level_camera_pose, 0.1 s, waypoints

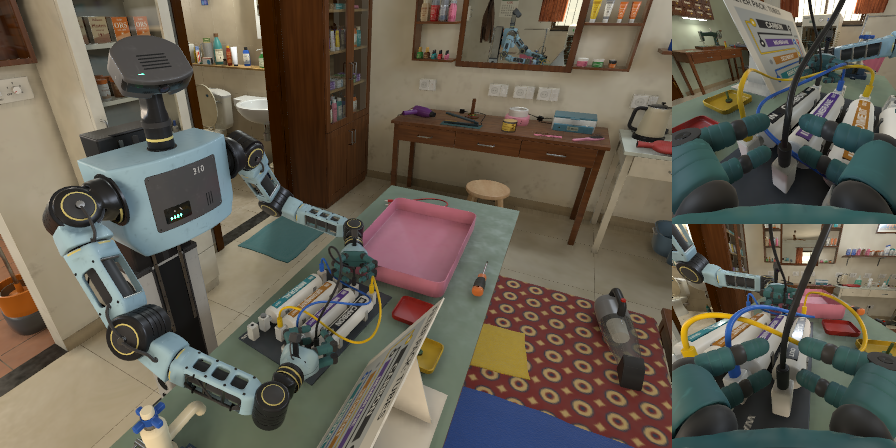R -48 681 685, 38 6 92, 93 -3 -38, 24, tips 19 -20 109, 19 20 109, -19 20 109, -19 -20 109. L 46 683 893, -2 14 -99, -100 -1 2, 24, tips 19 20 109, 19 -20 109, -19 -20 109, -19 22 110. Base. Camera 764, 0 49 87, 100 1 0
R488670421538506592593497462024t500500500i500500500m500500500r500500500 L512671473498514401400499502024t500500500i500500500m500500500r500500500 B500500500

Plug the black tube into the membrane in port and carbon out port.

R487669420538506592592497462025 L512670475498514401400500502024r500499500
